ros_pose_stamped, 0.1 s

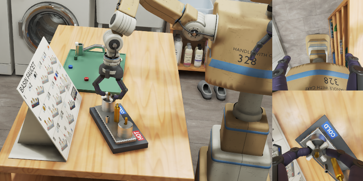R 284 -570 947, 0 -1 -100, 21 98 -1, 33, tips 0 -25 130, 0 25 131. L 284 -8 1186, 0 0 -100, 0 -100 0, 126, tips 0 75 146, 0 -74 147. Base. Camera 1752 -337 1810, -87 -8 -48, -13 99 8
right_pose: {position: {x: 0.2841, y: -0.5704, z: 0.9470}, orientation: {x: 0.104, y: 0.995, z: -0.003, w: 0.001}}
right_gripper: {position: 0.0333}
right_thumb: {thumb_x: 0.0000, thumb_y: -0.0250, thumb_z: 0.1301}
right_index: {index_x: 0.0000, index_y: 0.0249, index_z: 0.1306}
left_pose: {position: {x: 0.2837, y: -0.0082, z: 1.1862}, orientation: {x: -1.000, y: 0.000, z: 0.001, w: 0.001}}
left_gripper: {position: 0.1261}
left_thumb: {thumb_x: 0.0000, thumb_y: 0.0746, thumb_z: 0.1460}
left_index: {index_x: 0.0000, index_y: -0.0740, index_z: 0.1465}
base: {forward: 0.0000, left: 0.0000, turn_left: 0.000}

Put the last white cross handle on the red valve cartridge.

right_pose: {position: {x: 0.2699, y: -0.5738, z: 0.9680}, orientation: {x: 0.115, y: 0.993, z: -0.003, w: 0.001}}
right_gripper: {position: 0.0336}
right_index: {index_x: 0.0000, index_y: 0.0247, index_z: 0.1305}
left_pose: {position: {x: 0.2839, y: -0.0079, z: 1.1861}, orientation: {x: -1.000, y: 0.000, z: 0.001, w: 0.001}}
